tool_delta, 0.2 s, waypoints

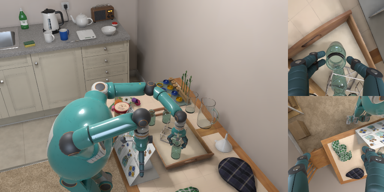R 9 949 832, 0 100 0, -7 0 100, 126, tips 0 -75 146, 12 74 147, -12 74 147. L 244 1337 1299, 0 100 0, -97 0 25, 52, tips 0 35 145, 12 -34 146, -12 -34 146. Base. Camera 1454, 1 59 80, 100 -2 0

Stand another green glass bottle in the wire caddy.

R500499500 L500500500499500500493t500496500i500505500m500505500 B500500500
